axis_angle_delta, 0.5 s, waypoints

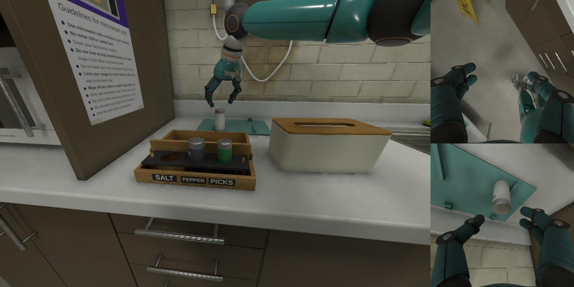R 647 -390 993, 45 -11 -89, 21 98 -1, 61, tips 0 -40 146, 12 39 146, -12 38 147. L 301 379 1113, 26 7 -96, 18 -98 -2, 90, tips 0 54 145, 12 -53 146, -12 -53 147. Base. Head -34 24. Camera 185 -52 1074, 76 -51 -41, -56 -83 0

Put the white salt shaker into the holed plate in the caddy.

right position: 0.9 -0.2 -2.2; gripper: 4.5; thumb: 0.0 0.9 0.0; index: 0.0 -0.9 0.0; middle: 0.0 -0.9 0.0
left gripper: 9.0; thumb: 0.0 0.1 0.0; index: 0.0 0.0 0.0; middle: 0.0 0.0 0.0
